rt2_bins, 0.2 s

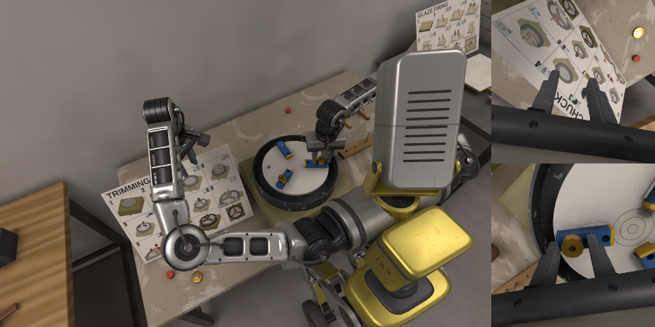R 291 9 179, 0 0 -100, 40 91 0, 37. L 372 417 323, 0 0 -100, -60 80 0, 37. Base. Camera -108 386 895, 57 -16 -80, -42 -90 -12

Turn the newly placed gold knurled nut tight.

0 128 128 128 128 128 128 169 128 128 128 128 128 128 169 128 128 128
